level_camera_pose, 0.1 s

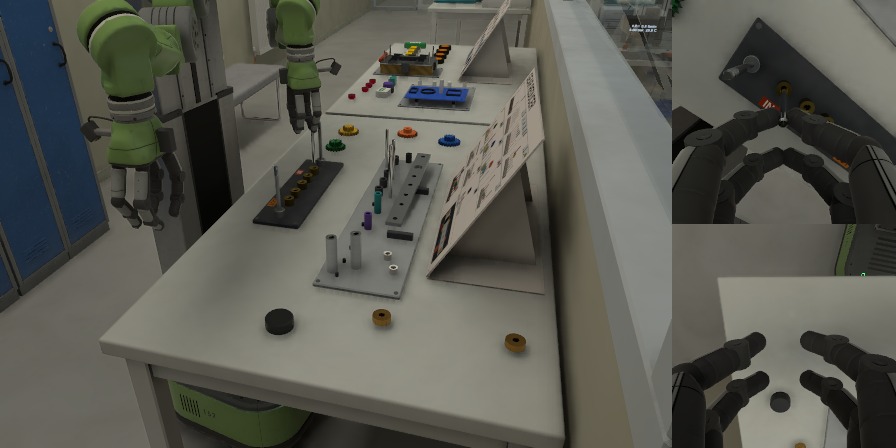R -280 378 716, 0 100 0, 27 0 96, 26, tips 18 -21 147, 18 21 147, -18 21 147, -18 -21 147. L -81 414 1190, 0 100 0, 35 0 -94, 3, tips 18 9 146, 18 -10 146, -18 -6 145, -18 6 145. Base. Camera 544, -1 49 87, 100 3 0
R430595429500600500527500596026t500500500i500500500m500500500r500500500 L480603547500600500535500406003t500500500i500500500m500500500r500500500 B500500500

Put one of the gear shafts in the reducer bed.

L479604548500600500535500406000t500491496i500514494m500511495r500489495
